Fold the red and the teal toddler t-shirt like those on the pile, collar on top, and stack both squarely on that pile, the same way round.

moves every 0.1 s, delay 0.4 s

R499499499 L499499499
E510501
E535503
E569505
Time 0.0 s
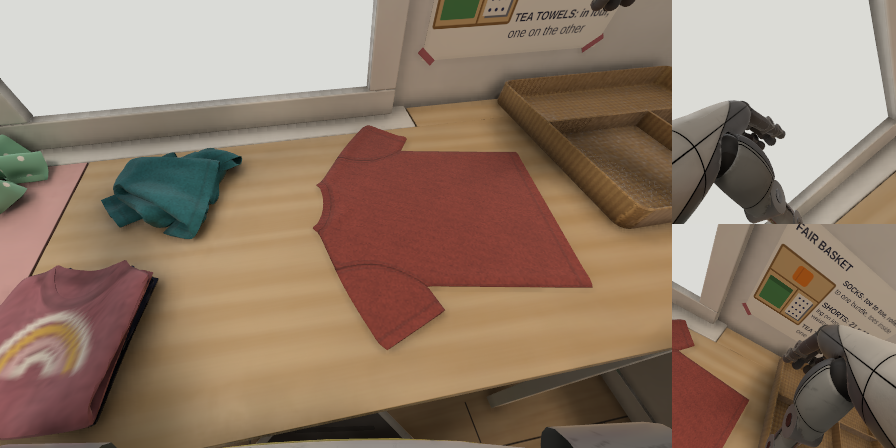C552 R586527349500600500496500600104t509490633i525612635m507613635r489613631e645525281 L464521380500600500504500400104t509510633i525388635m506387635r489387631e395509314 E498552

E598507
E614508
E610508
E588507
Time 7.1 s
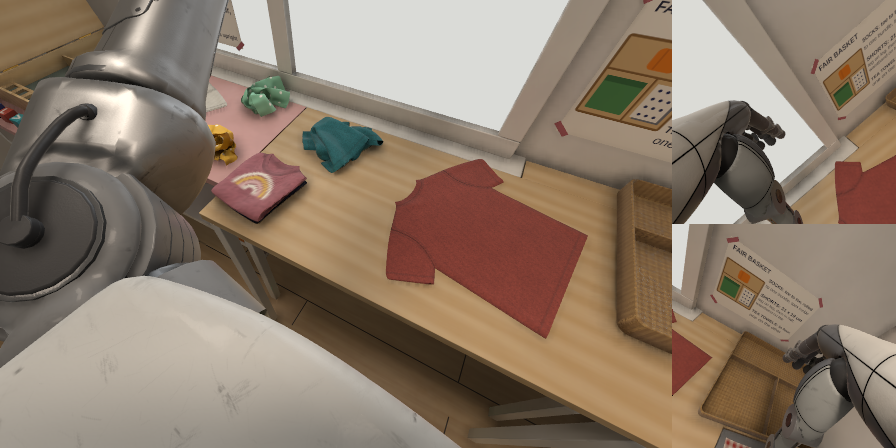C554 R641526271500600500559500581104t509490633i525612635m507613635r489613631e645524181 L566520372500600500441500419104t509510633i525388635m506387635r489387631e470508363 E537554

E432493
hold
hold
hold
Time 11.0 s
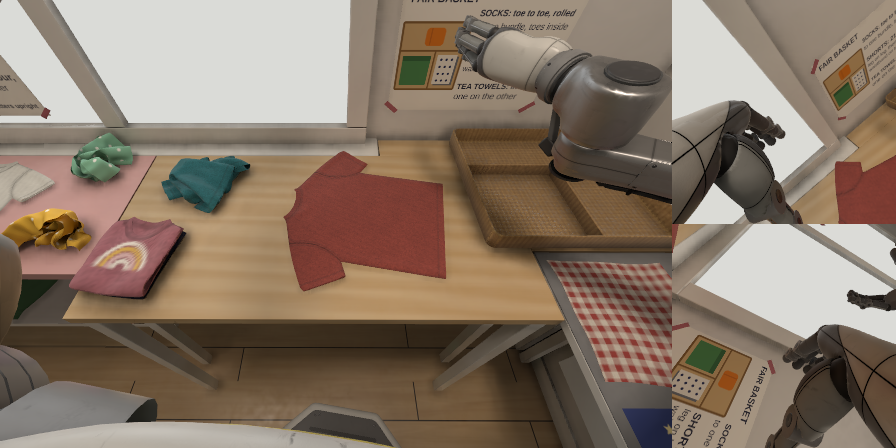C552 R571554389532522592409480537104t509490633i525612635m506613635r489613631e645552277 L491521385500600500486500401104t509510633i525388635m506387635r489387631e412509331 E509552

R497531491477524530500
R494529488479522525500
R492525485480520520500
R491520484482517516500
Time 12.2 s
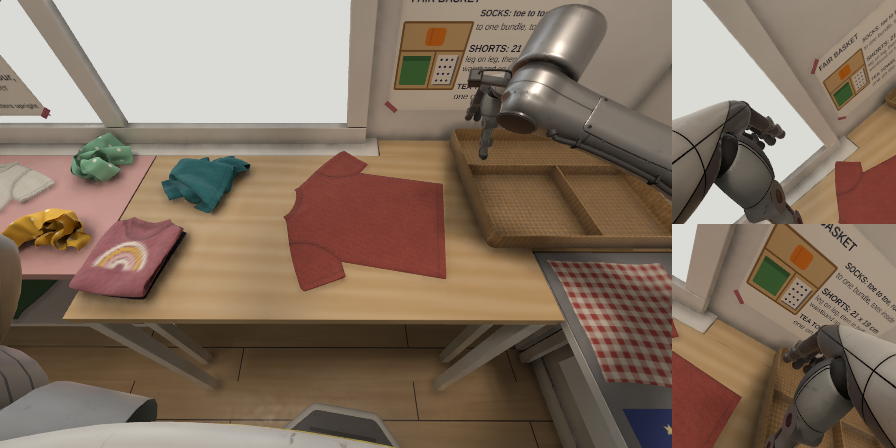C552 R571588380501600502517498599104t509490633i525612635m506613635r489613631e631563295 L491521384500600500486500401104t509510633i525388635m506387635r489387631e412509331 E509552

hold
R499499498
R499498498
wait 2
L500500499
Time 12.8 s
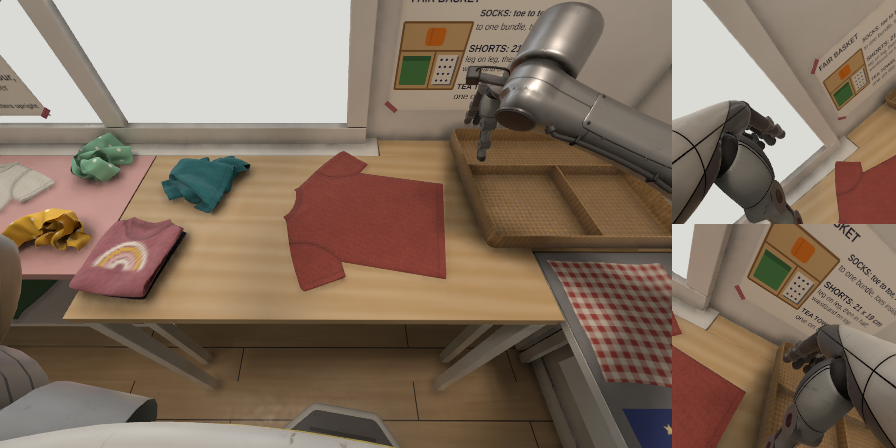C552 R571589379500600500518500598104t509490633i525612635m506613635r489613631e630563296 L491521384500600500486500401104t509510633i525388635m506387635r489387631e412509331 E509552

R499501500t501503501i500496501m500496500r500496500 L501506502t501496501i500504501m500504500r500504500
R499503501t501507501i500493501m500493500r500493500 L503515506t501493501i500507501m500507500r500507500
R499506503t502510501i500490500m500490500r500490500 L506525510t502490500i500510500m500510500r500510500
R499509505t502511500i500490499m500489500r500490500 L508532514500501500500t502490500i500510500m500511500r500510500
R498511506t502509499i500491499m500489500r500489500 L509538517t502490500i500510500m500511500r500511500
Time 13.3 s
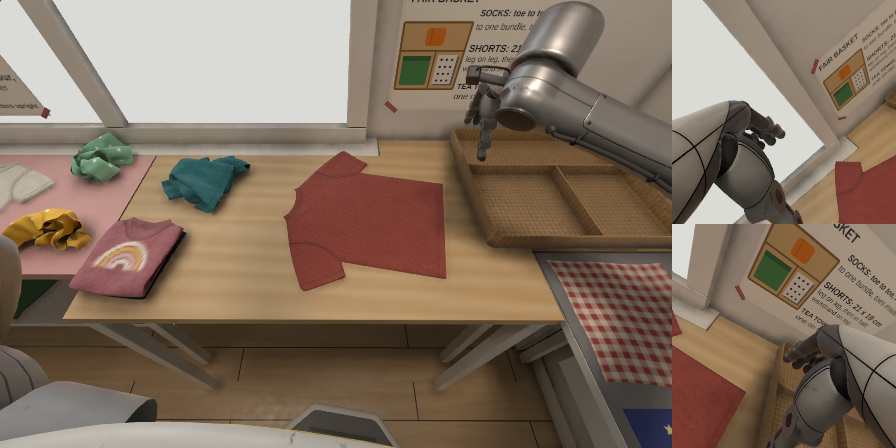C552 R571588379500600500518500598104t509490633i525612635m506613635r489613631e630563296 L492521384500600500486500401104t509510633i525388635m506387635r489387631e412509331 E509552

R498512506t501509500i500491500m500489500r500489500 L509541517t502490500i500510500m500511500r500511500
R498513506t501509500i500490500m500489500r500489500 L509542516501501499500t502490500i500510500m500511500r500511500
R499513506t502510500i500489500m500489500r500489500 L509542516t502490500i500510500m500511500r500511500e507523508
R499513506t502510500i500489500m500489500r500489500 L508542516t502490500i500510500m500511500r500511500
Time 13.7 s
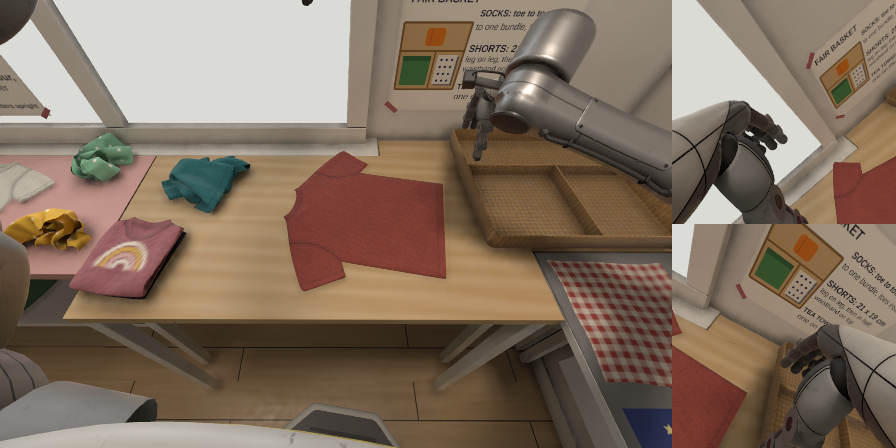C552 R570591381500600500518500598085t510501634i525601635m506602635r489603631e629564296 L494531389500600500486499401085t510499634i525399636m506398635r489397631e413515334 E509552

R498514506t502510500i500495500m500495500r500495500 L508543516500501500500t501491500i500504500m500505500r500505500
R498515506t500503500i500495500m500495500r500495500 L507544516t500498500i500505500m500505500r500505500
R499515506t500503500 L507543516t500498500
R499516506t500503500m500498500 L506543515501501499500t500497499i500505499
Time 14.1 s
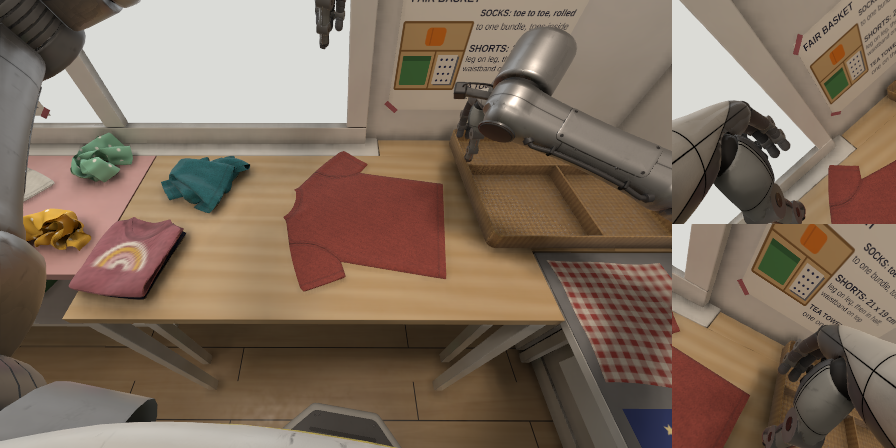C552 R570597384500600499518501598060t512512634i525588635m506588635r489589631e627568297 L498550397500600500485500401059t512487634i525412636m506412635r489411631e415525337 E509552

R498516505t501516497i499491499m500495499 L506542515t501484497i499510498m500505499e510525504
R498516505t500501500i500499500m501500500 L505543515t500499500i500500499m500499500e510523504
R499516505m500501500 L505543515i500497500m500499500
R499518505 L505543514501501500500i501495501
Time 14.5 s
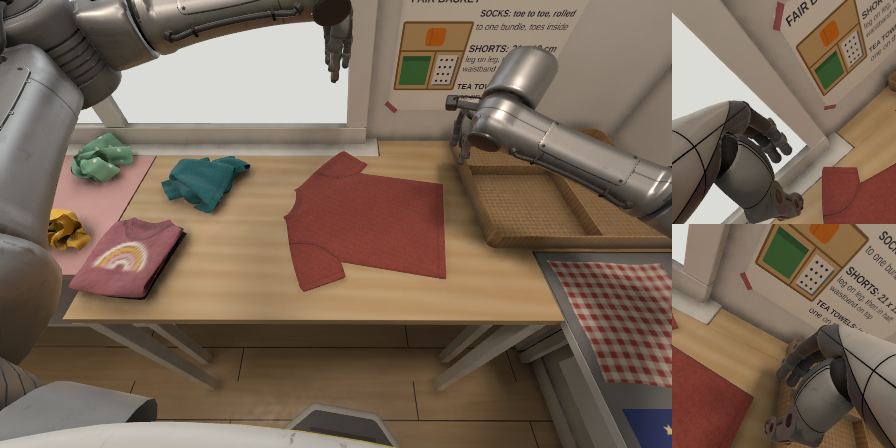C552 R569604387500600499518501598045t513520634i525581635m506580635r489581631e625571298 L502569405499600499484499401045t513480634i525419636m506420635r489419631e419536340 E509552

R498518506i500502500 L504543514
R499518506501500500500 L503544514
R498518505 L503544514
R499519505 L502544513e516524499
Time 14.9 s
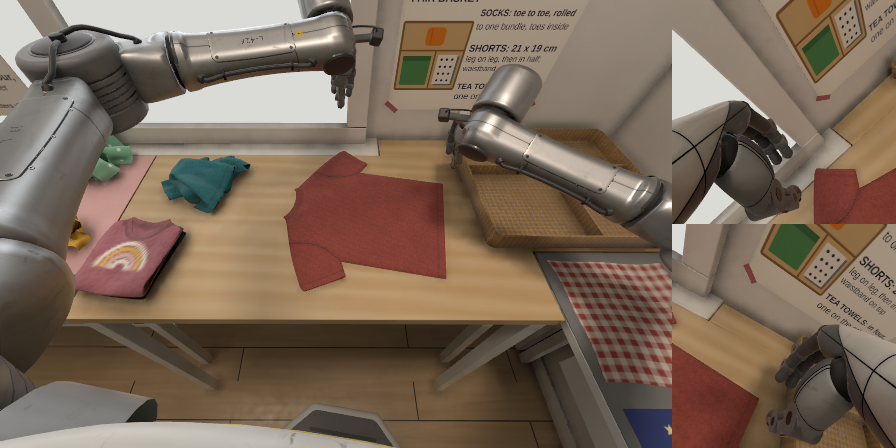C552 R569612390500600499518501598037t514525634i524578635m507579635r489580631e623575298 L504588412500600499483499402038t514475633i524422635m506421635r489420631e423546341 E509552

R499520505 L502544512e518523499
R499520504 L502541512e519523498
R499519503 L502538510e518522497
R499514503 L501528508
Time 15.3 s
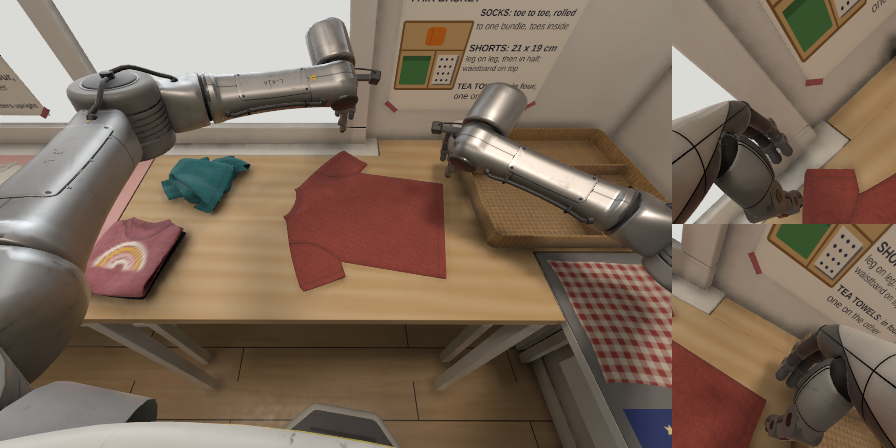C552 R568620393500600500518500598042t514522634i524579635m506580635r489580631e621580298 L506608419499600499482499402042t514478634i525420635m506421635r489420631e428557341 E509552

R499509501 L500519504
R499504500 L499508502
L499501500
hold
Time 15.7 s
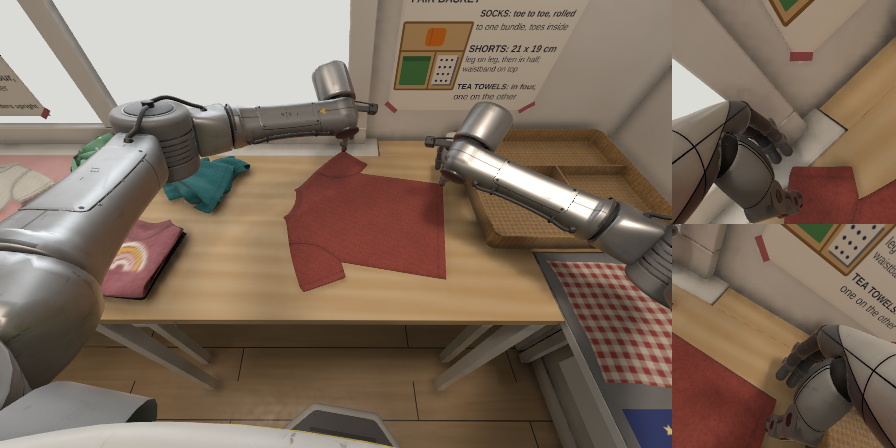C552 R568630395500600500518500598042t514522634i524580635m506580635r489580631e618584298 L507627424499600499481499402042t514478634i525420635m506421635r489420631e435567340 E509552

hold
hold
hold
L499498498
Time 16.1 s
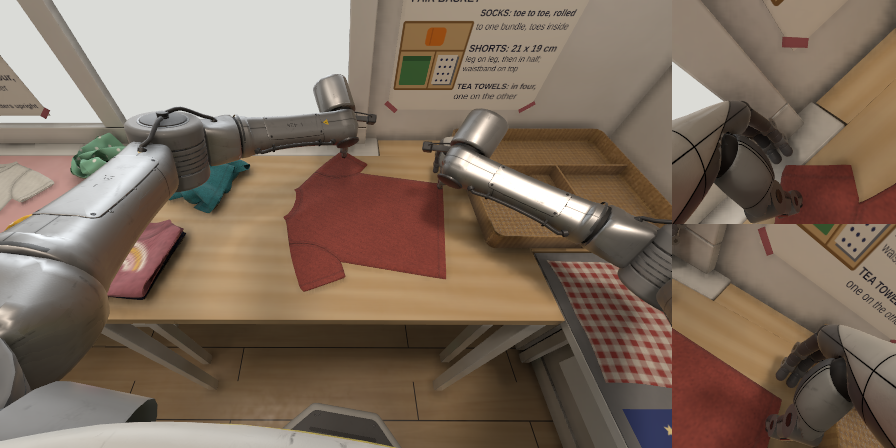C552 R568632396500600500518500598042t514522634i524580635m506580635r489580631e617586298 L507632426500600500482500402042t514478634i525420635m506421635r489420631e437570340 E509552

L499498497
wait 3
R500501499 L499501499
R500503498 L499503499
R499505498 L499505499
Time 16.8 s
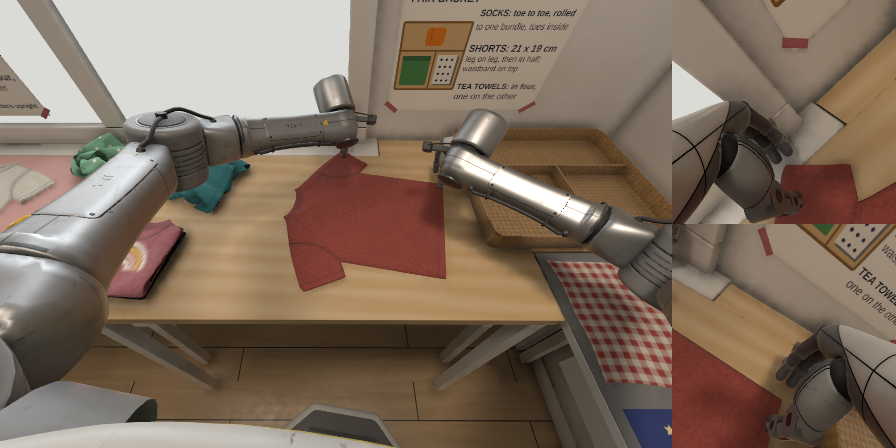C552 R568632396500600500518500598042t514522634i524580635m506580635r489580631e617586298 L507632425500600500482500402042t514478634i525420635m506421635r489420631e437570340 E509552

R498507498 L498507499
R499509498 L498509499
R499509498 L498509499
R499509498 L499508499
R499508497e498502500 L498507499
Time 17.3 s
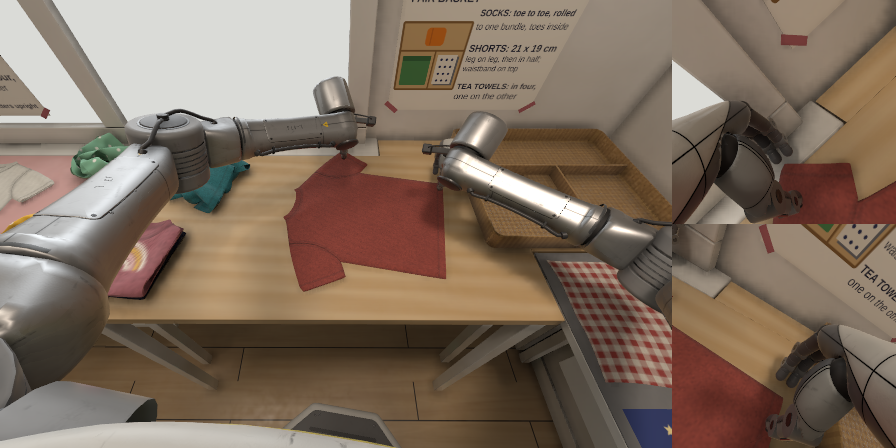C552 R568634396500600500518500598042t514522634i524580635m506580635r489580631e617586298 L507634426500600500482500402042t514478634i525420635m506421635r489420631e437571340 E509552

R499506498 L498506499
R500503499 L498504499
hold
hold
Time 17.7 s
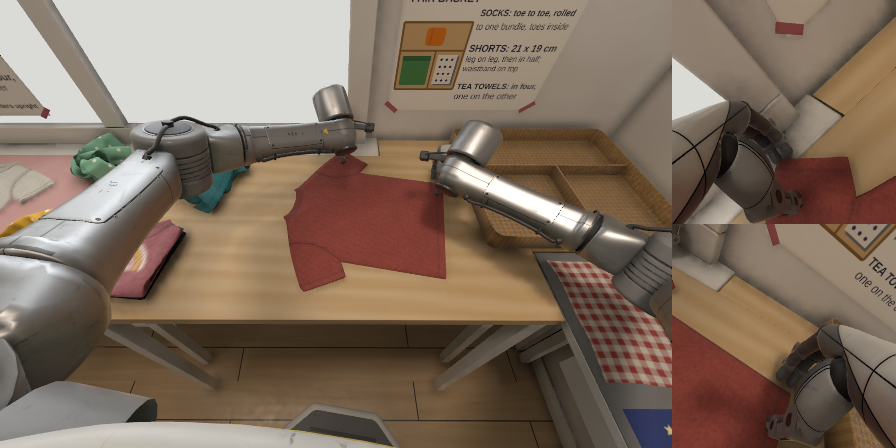C552 R568638395500600500518500598042t514522634i524580635m506580635r489580631e616589297 L507638426500600500482500402042t514478634i525420635m506421635r489420631e438573339 E509552

R499501499 L500500499
hold
hold
hold
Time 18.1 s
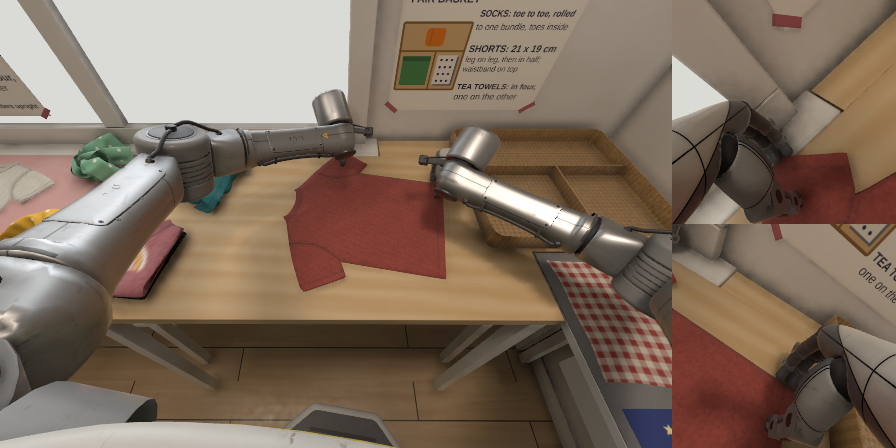C552 R568640395500600500518500598042t514522634i524580635m506580635r489580631e616589297 L506640426500600500482500402042t514478634i525420635m506421635r489420631e438574339 E509552

R500502499 L499501499m500499501
R500503499
L500501499
hold
Lt500500501
hold
Rt500501500i500499500m500499500r500498500 Lt500499500i500502500m500501500r500502500
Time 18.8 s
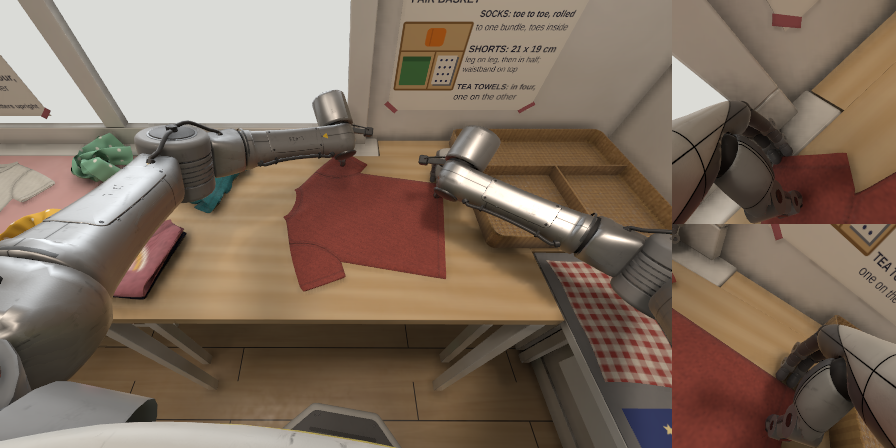C552 R568640395500600500518500598042t514522634i524580635m506580635r489580631e616589297 L506640426500600500482500402042t514478634i525420635m506421635r489420631e438575339 E509552

R499502498t501505500i500496500m500495500r500495500 L499501498t501495500i500505500m500505500r500505500
R499502497r500495500 L499501497t501494500r500505500
R499502497i500496500m500495500r500495500 L499501497i500505500m500505500r500505500
R499502497t501504500i500496500m500495500r500495500 L499501497t501494500i500505500m500504500r500505500
Ri500496500m500495500r500495500 Lt501494500i500505500m500504500r500505500
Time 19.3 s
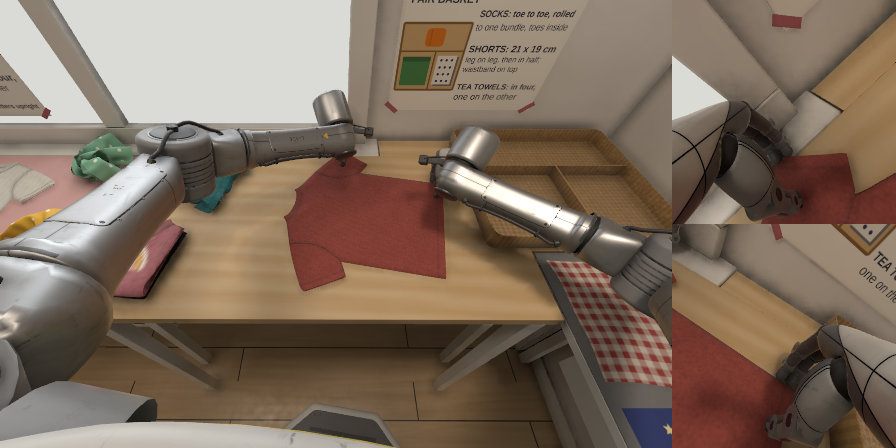C552 R568640396500600500518500598042t514522634i524579635m506580635r489580631e616589298 L507640427500600500482500402041t514478635i525421635m506421635r489420631e439575339 E509552

R499502498t501504500i500496500m500495500r500495500 L499501498t501494500i500505500m500504500r500505500
R499502497i500496500m500495500r500495500 L499501497t501494499i500505500m500504500r500505500
Rt501504500i500496500m500495500r500495500 Lt501494499i500505500m500504500r500505500
R499502498t501504500i500496500m500495500r500495500 L498501498t501494500i500505500m500504500r500505500
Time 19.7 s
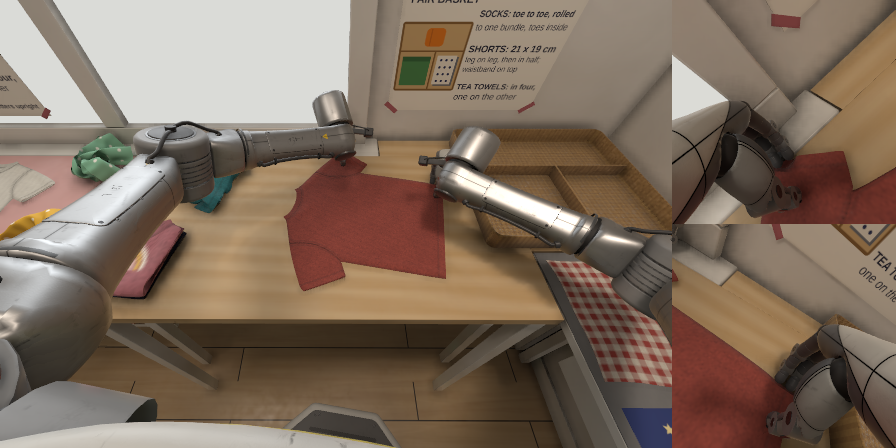C552 R568640395500600500518500598032t514525634i524574635m506573635r489573631e616589297 L506640426500600500482500402030t515473635i525427635m506427635r489427631e438575339 E509552

R499502497i500496500m500495500r500495500 L498500498i500505500m500504500r500505500
Rt501504500i500496500m500495500r500495500 L499500497t501496500i500505500m500504500r500505500
R499502498t501504500i500496500m500495500r500495500 L499501497t501494500i500506500m500504501r500505500
R499502497t501504500i500496500m500495500r500495500 Li500506500m500504501r500505500
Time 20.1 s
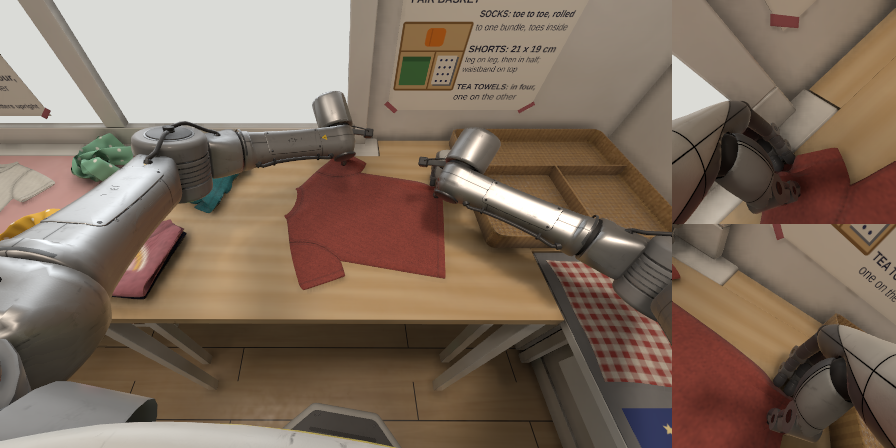C552 R567640394500600500518500598023t515528634i524569635m506567635r489567631e617589297 L506640425500600500482500402018t516467634i525434635m506432635r489433631e437575339 E509552

Rt501504500i500495500m500495500r500495500 L499501498t501495500i500506500m500505500r500505500
R499502498t501504500i500495500m500495500r500495500 L499501498t501493499i499506499m500506499r500505500
R499502498t501504500i500495500m500495500r500495500 L499501498i499507499m500505500r500506500
Rt501504501i500495500m500495500r500496500 L499501498m500505500
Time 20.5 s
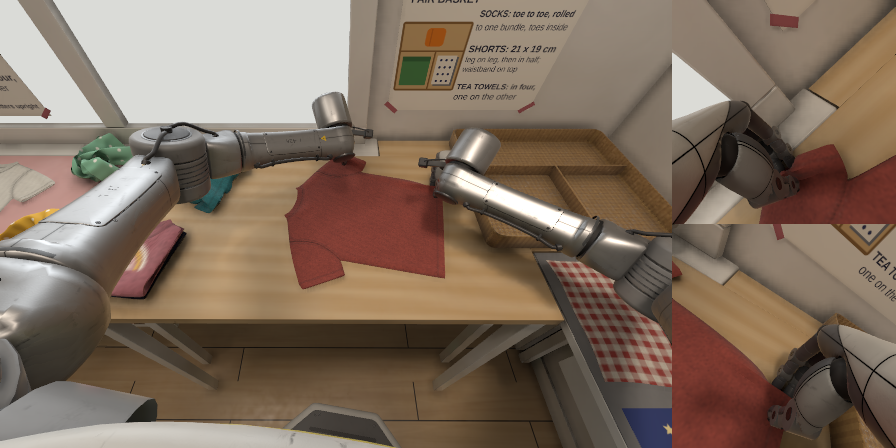C552 R567640393500600500518500598014t516532634i524564635m506561635r489560631e617590296 L506640424500600500482500402008t516463635i525440636m506437635r489440631e436575339 E509552

R500502498t501505501i500495500 Lt500498499m500505500
Rt501506500i500494499m500497499 Lt501495499i499503499m500501499
R500503499t501508500 Lt503478493i497511496m500505497
Rt502513496i499494497m500494497 Lt505463483i494520491m499509495
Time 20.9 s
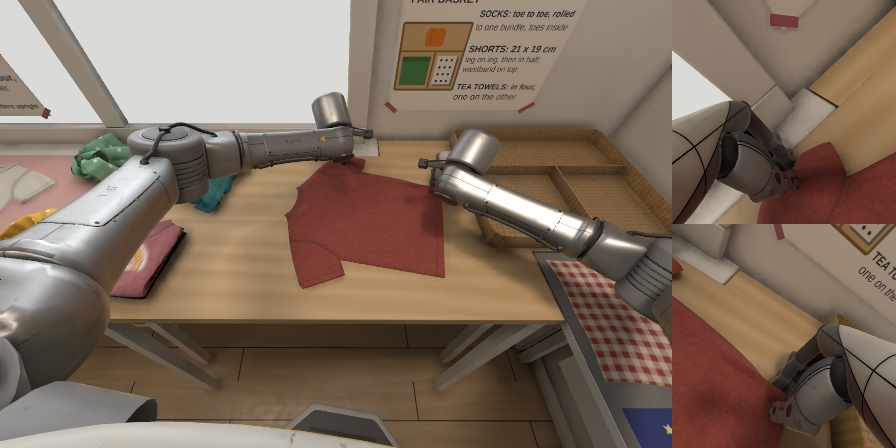C552 R567640393500600500518500598005t516536634i525559636m506555636r489554632e617590296 L506640424500600500482500402000t517459635i526444636m506443635r489446632e436575339 E509552

Rt504530488i496485494m499489495 Lt507453473i492526486m499513493
Rt506544476i493476488m498485491 Lt507453473i492527486
Rt507547474i493474487m498484491 Lt507454473i491526486
Rt507547474 Lt507455474
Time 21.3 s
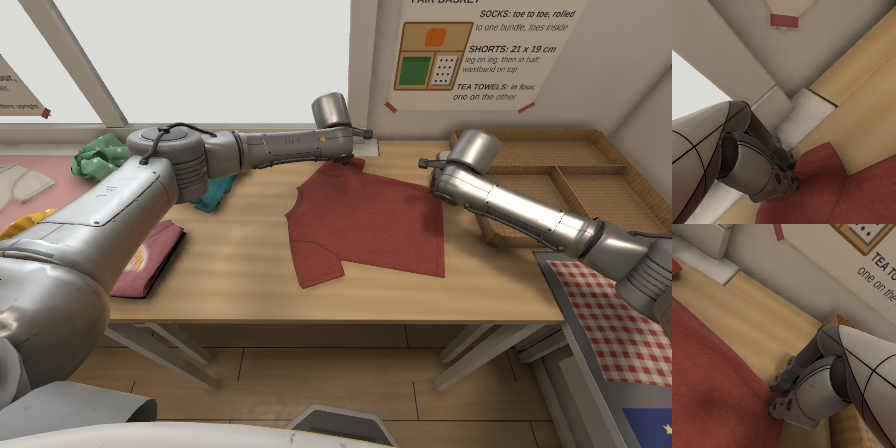C552 R567640392500600500518500598001t516537636i525555636m507554637r489552632e617590296 L506640423500600500482500402000t517460635i525446636m506445635r489449632e435575339 E509552

Rt507546474 Lt507455474
Rt507546474 Lt507455474
Rt507546474i493475486 Lt507455474
Rt507546474 Lt507455474
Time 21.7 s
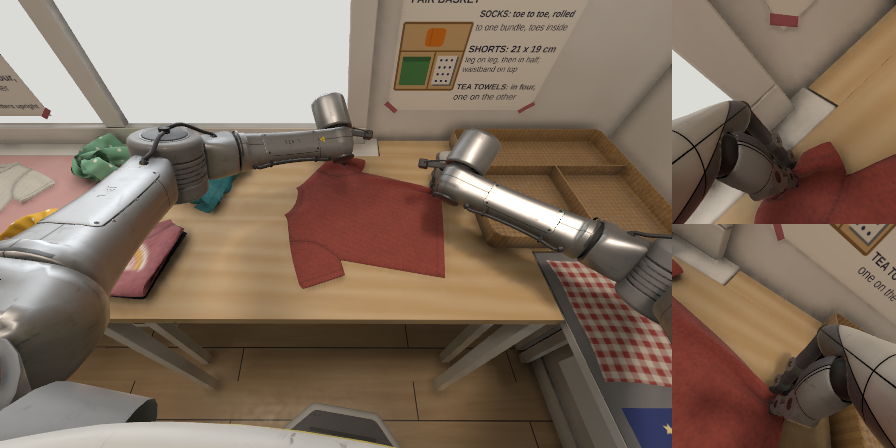C552 R567640393500600500518500598000t517539635i525553636m508554637r489552632e617590296 L506640423500600500482500402000t517458635i526445636m505447635r489449632e435575339 E509552

Rt507546474 Lt507455474
Rt507546474 Lt507455474
Rt507546474 Lt507455474
Rt507546474 Lt507455474
Rt507546474 Lt507455474
Rt507546474 Lt507455474
R500501499t507546474 L499498499t507455474
R500499498501500500500t507546474 L499494497501500499500t507455474
R500495498502500500500t507546474 L499487495503500499500t507455474
R500491496503500499500t507546474 L498481493503500499500t507455474e490492501
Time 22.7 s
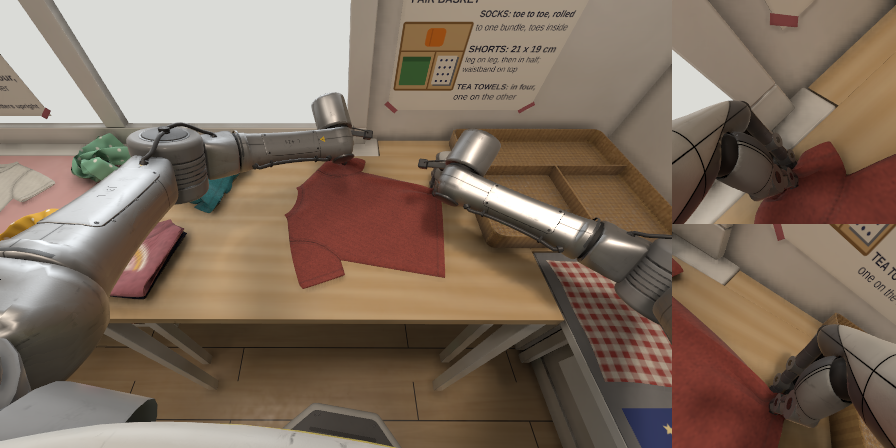C552 R567640392500600500518500598000t517540635i525554636m506554637r489552632e617590296 L506640423500600500482500402000t517458635i527445636m505447635r489449632e435575339 E509552

R499489495504500499500t507546474 L497479490503500500500t507455474
R499489495504500499500t507546474 L497479487504500500500t507455474
R498491495504500499500t507546474 L497481486504500499500t507455474
R499493495505500499500t507546474 L496484485505500498500t507455474
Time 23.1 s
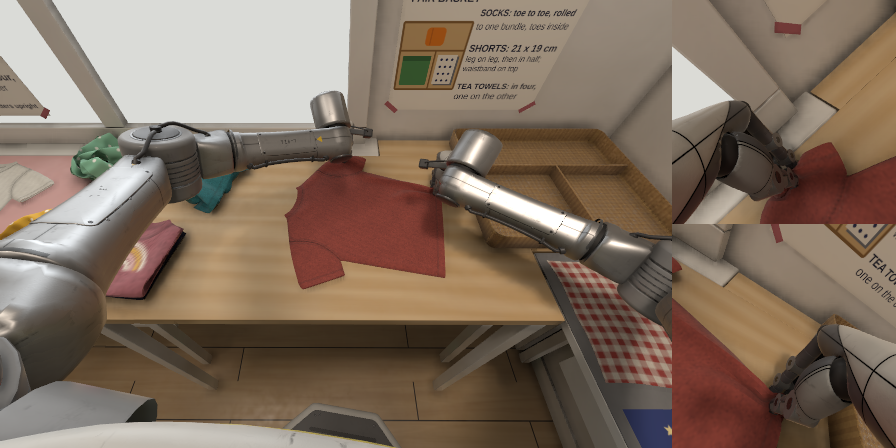C552 R567639392500600502518498598000t517540635i525554636m506554637r489552632e618590295 L506637422501600502482503402000t517458635i527445636m505447635r489449632e433575338 E509552

R499494494506500499500t507546474 L496486483505500499500t507455474
R499495492506500499500t507546474 L496487480505500499500t507455474
R498496491506500499500t507546474 L496487478506500499500t507455474
R497497491506500499500t507546474 L495489477506500499500t507455474e484501495
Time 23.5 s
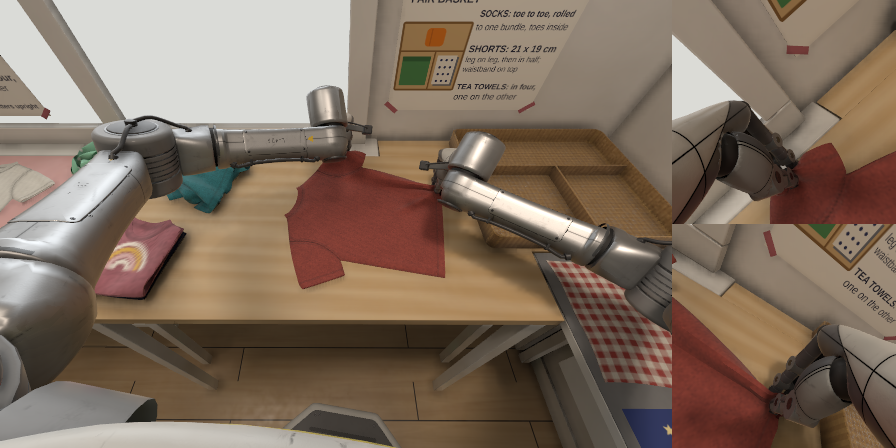C552 R567635390502600508518491598000t517540635i525554636m506554637r489552632e620590293 L505628417502600509482509402000t517458635i527445636m505447635r489449632e425572338 E509552

R498497491506500499500t507546474 L495491476505500499500t507455474
R498497491505500499500t507546474 L495493476504500499500t507455474
R498499492504500499500t507546474e502502496 L496495479503500499500t507455474
R498499494503500499500t507546474 L497497485503500500500t507455474
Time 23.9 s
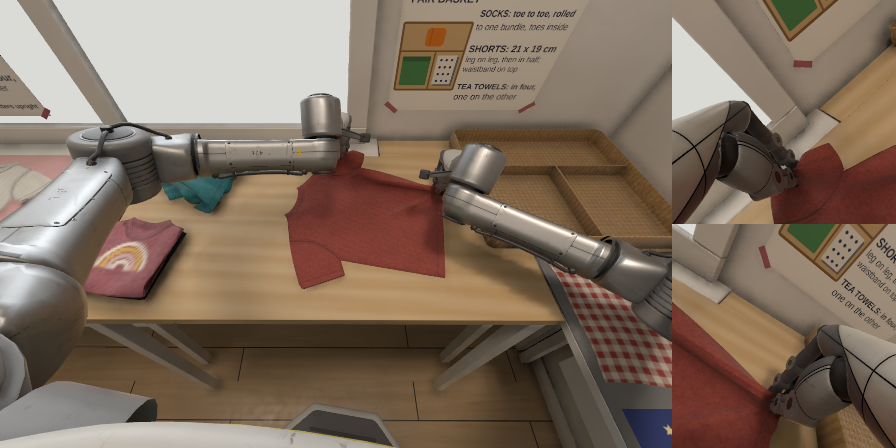C552 R566633388503598518518482597000t517540635i525554636m506554637r489552632e622592289 L503623409503598518482519403000t517458635i527445636m505447635r489449632e417573335 E509552

R499499496t507546474 L498499491t507455474
Rt507546474 L499500495t507455474
Rt507546474 Lt507455474
Rt507546474 Lt507455474
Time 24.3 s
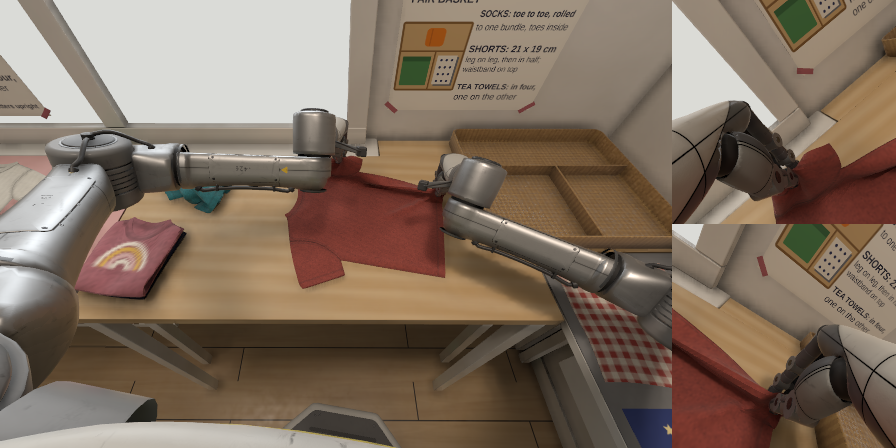C552 R566632385504597525518475595000t517540635i525554636m506554637r489552632e623595286 L502620400505597525483525405000t517458635i527445636m505447635r489449632e411574333 E509552

R500499499t507546474 Lt507455474
Rt507546474 Lt507455474
R500499499501500500500t507546474 Lt507455474
Rt507546474 Lt507455474
Rt507546474 Lt507455474
Rt507546474 Lt507455474
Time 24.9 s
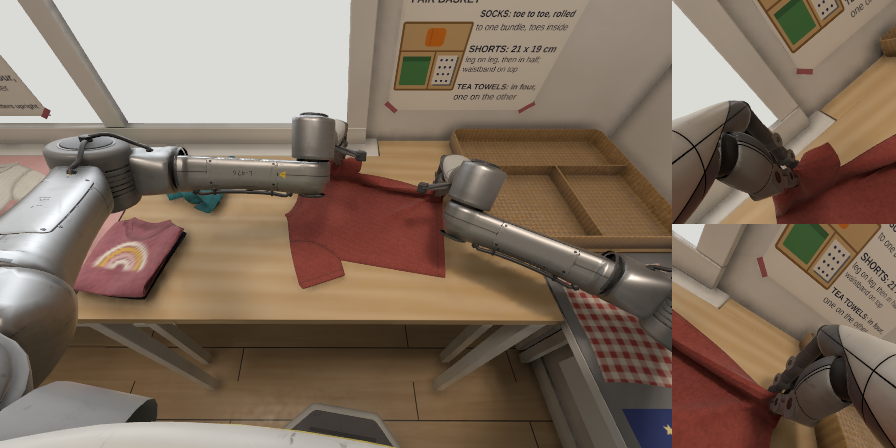C552 R566632384505597525518475595000t517540635i525554636m506554637r489552632e624595286 L501620398504597525483526405000t517458635i527445636m505447635r489449632e410575332 E509552

Rt507546474 Lt507455474
Rt507546474 Lt507455474
Rt507546474 Lt507455474
Rt507546474 Lt507455474
Rt507546474 Lt507455474
Rt507546474 Lt507455474
Rt507546474 Lt507455474
Rt507546474 Lt507455474
Rt507546474 Lt507455474
Rt507546474 Lt507455474
Rt507546474 Lt507455474
Rt507546474 Lt507455474
Rt507546474 Lt507455474
Rt507546474 Lt507455474
Rt507546474 Lt507455474
Rt507546474 Lt507455474
Rt507546474 Lt507455474
Rt507546474 Lt507455474
Rt507546474 Lt507455474
Rt507546474 Lt507455474
Rt507546474 Lt507455474
Rt507546474 Lt507455474
Rt507546474 Lt507455474
Rt507546474 Lt507455474
Rt507546474 Lt507455474
Rt507546474 Lt507455474
Rt507546474 Lt507455474
Rt507546474 Lt507455474
Rt507546474 Lt507455474
Rt507546474 Lt507455474
Rt507546474 Lt507455474
Rt507546474 Lt507455474
Rt507546474 Lt507455474
Rt507546474 Lt507455474
Rt507546474 Lt507455474
Rt507546474 Lt507455474
Rt507546474 Lt507455474
Rt507546474 Lt507455474
Rt507546474 Lt507455474
Rt507546474 Lt507455474
Rt507546474 L499499498t507455474
R500498497501500500500t507546474 L498499494501500499500t507455474
R499497495502500500500t507546474 L497500489503500499500t507455474
R499497492503500499500t507546474 L496501483504500499500t507455474
R499497490505500499500t507546474 L495501479504500499500t507455474e491506494
R499498490505500499500t507546474 L494503477505500499500t507455474
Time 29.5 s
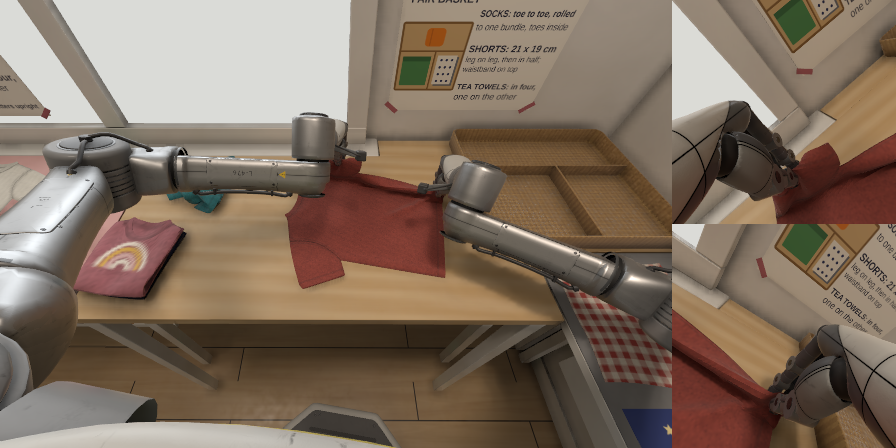C552 R566633384505597526518474595000t517540635i525554636m506554637r489552632e624595285 L501620398504597525482526405000t517458635i527445636m505447635r489449632e410575332 E509552

R499499490505500499500t507545474 L495505477505500499500t507455474
R499500491505500499500t507545474 L495506478505500499500t507455474
R498500491505500499500t507545474 L495507478505500499500t507455474
R498501491505500499500t507545474 L495509479505500500500t507455474e494512491
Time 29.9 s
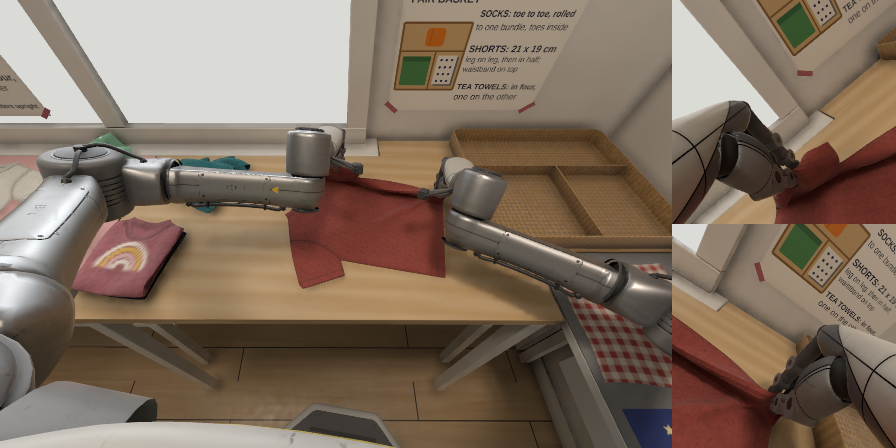C552 R566631382505595530517469593000t517540635i525554636m506554637r489552632e625597283 L500620392506595530483531406000t517458635i527445636m505447635r489449632e406577330 E509552

R498503491506500499500t507545474 L496512480505500500500t507455474e496512492
R499505491506500499500t507545474 L496515481505500499500t507455474
R499506492505500499500t507545474 L496517481504500499500t507455474
R498507493504500499500t507545474 L496517483504500499500t507455474
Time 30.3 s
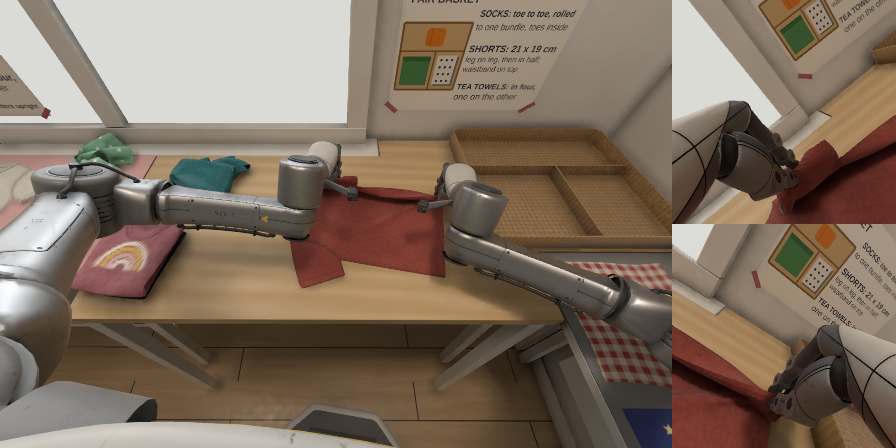C552 R565631378507592537517462591000t517540635i525554636m506554637r489552632e626600279 L498623383507592538484539409000t517458635i527445636m505447635r489449632e402583325 E509552

R498507494504500499500t506545474 L497516486504500499500t507455474
R499506494503500499500t506545474 L498513490503500500500t507455474
R499503496502500500500t506545474 L499509493502500500500t507455474
R499501498501500500500t506545474 Lt507455474
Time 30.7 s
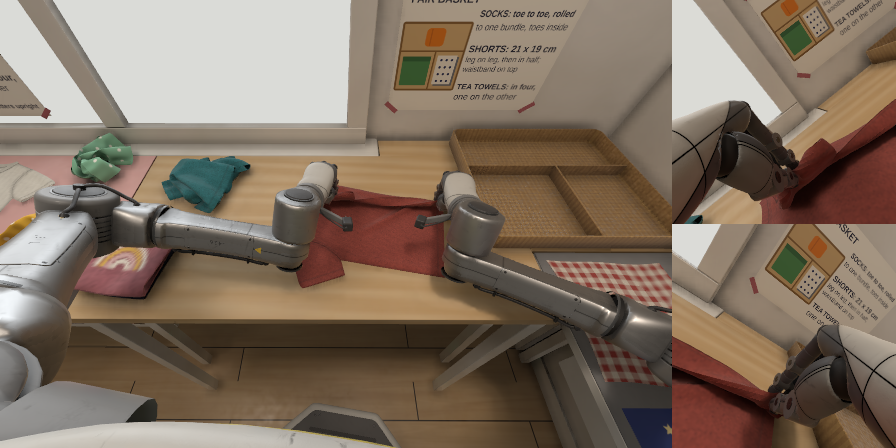C552 R565633375508589545516454588000t517540635i525554636m507554637r489552632e626604274 L496629375508589545484545412000t517458635i527445636m505447635r489449632e400590321 E509552

R500500499t506545474 Lt507455474
Rt506545474 L500499499t507455474
Rt506545474 Lt507455474
Rt506543476i493475487m499485491 Lt506457476i491525487m500511494r500499500
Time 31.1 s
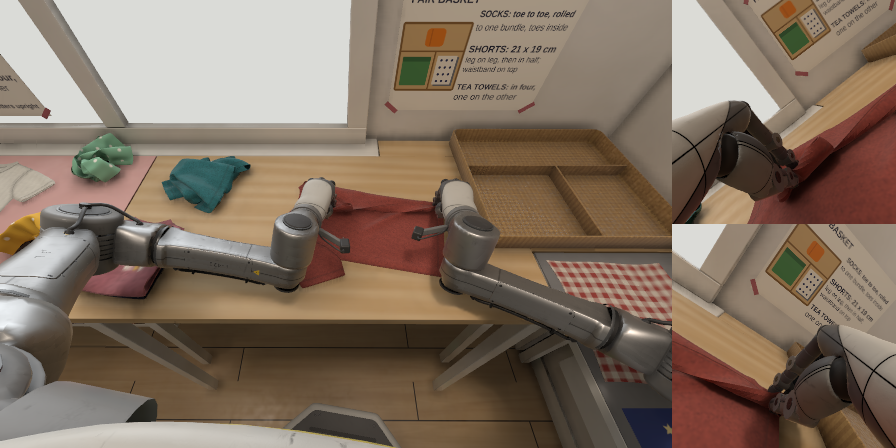C552 R564636374509587549516450585000t517540635i525554636m507554637r489552632e625607272 L495635371509587549484550415000t517458635i527445636m505447635r489449632e399596317 E509552

Rt503527487i497489494m500497495r499509501 L499499499t503474487i495512494m501500497r499491501
R500499500t499499498i500511500m501517501r500523502 Lt498503498i499491500m502484501r499477503
Rt497482500i500521501m501521499r500523500 Lt497521500i499480500m503474502r500474501
R500499500t496478500i500523499m500518499r500515499 Lt496525501i499479499m502477502r501486499
